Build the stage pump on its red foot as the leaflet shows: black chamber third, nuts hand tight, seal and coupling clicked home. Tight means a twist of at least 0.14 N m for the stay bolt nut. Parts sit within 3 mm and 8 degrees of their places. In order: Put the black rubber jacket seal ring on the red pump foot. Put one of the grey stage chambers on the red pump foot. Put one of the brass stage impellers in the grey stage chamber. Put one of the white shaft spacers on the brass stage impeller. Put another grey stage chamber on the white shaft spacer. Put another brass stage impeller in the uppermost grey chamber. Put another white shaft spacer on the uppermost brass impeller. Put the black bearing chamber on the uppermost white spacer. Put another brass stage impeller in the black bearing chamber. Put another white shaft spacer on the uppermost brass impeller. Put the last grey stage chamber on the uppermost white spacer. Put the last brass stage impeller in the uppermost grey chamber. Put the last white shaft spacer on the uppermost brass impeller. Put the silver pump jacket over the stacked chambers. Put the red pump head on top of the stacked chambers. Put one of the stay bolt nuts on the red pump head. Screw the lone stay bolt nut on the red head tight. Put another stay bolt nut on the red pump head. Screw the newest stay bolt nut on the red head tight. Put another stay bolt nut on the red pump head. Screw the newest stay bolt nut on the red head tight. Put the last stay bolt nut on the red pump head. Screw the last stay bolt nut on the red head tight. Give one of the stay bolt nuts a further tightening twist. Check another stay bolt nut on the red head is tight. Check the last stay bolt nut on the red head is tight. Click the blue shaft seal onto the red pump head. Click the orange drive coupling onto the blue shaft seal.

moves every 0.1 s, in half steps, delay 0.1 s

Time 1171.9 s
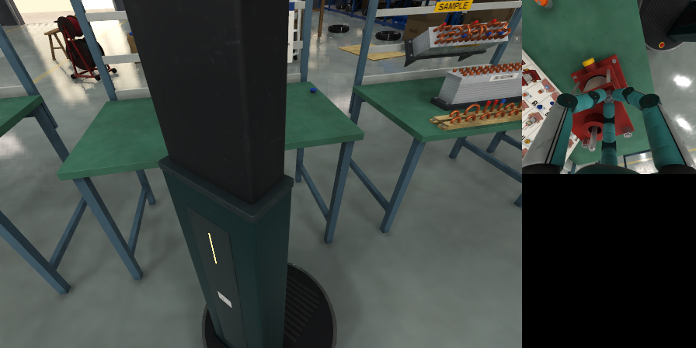C537 R466581504497600499433497426011t500486652i513507652m489507652e487529434

R502498498500516500500
R500498498498548500500
R500498498498572500500
R502498498500556500500
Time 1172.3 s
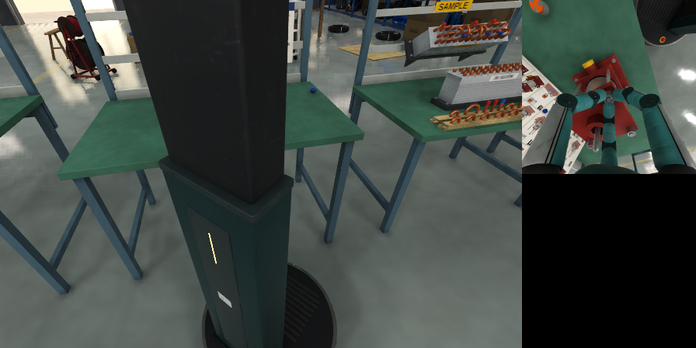C537 R466581504497600499422497437011t500486652i513507652m488507652e486527436

hold
hold
hold
R500498498500498500500t500509495i488493493m512493493
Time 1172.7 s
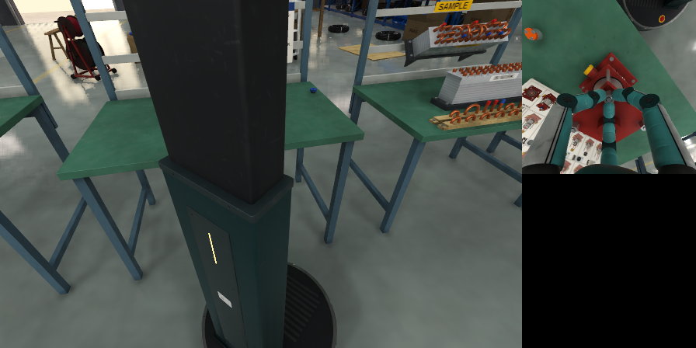C537 R466581504496600500409497458012t500486652i513507652m488507652e484524439

R500498498500496500500t500499500i499500500m501500500
R500498498500494500500i501500500m499500500
R500498498500490500500t500499500i501501500m499501500
R500500498500478500500t500499499i502501499m499501499
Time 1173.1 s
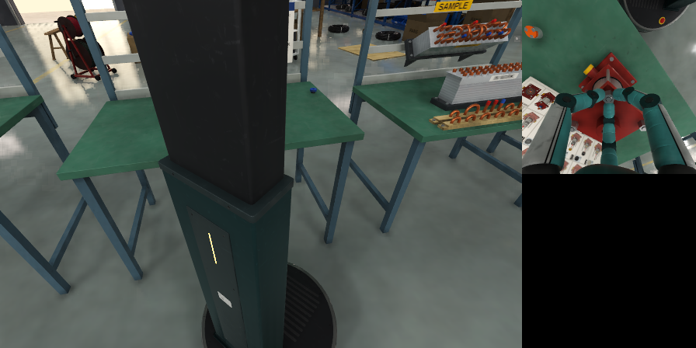C537 R466581504497600500411497455015t500484652i514508652m487508653e484525438

R500500500500470500500t500498499m498501499
R502500498500478500500t500495500i504502500m495503500
R502500500500490500500
R500500500i503502501
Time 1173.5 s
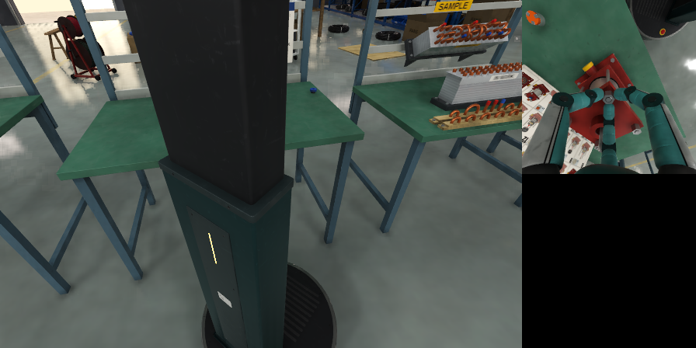C537 R467581504497600499419497441021t500481652i516509651m484509652e485527436

hold
R500498500
R500486500
R500472500
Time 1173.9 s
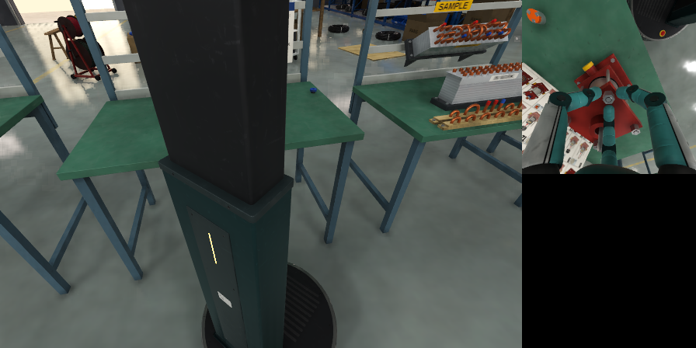C537 R467580504497600499420497440027t500478652i519511652m481511652e485527436

R500462500
R500462498
R500476500
hold
